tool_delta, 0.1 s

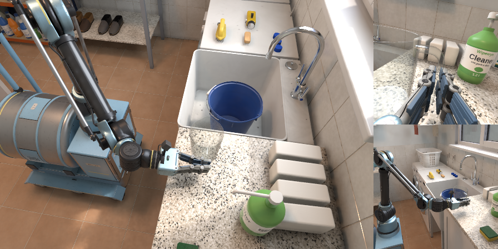R 64 750 361, 99 15 -6, -6 4 -100, 9. Camera 827, 0 81 58, 100 0 0

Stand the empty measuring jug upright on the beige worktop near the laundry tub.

R500500499500500500522
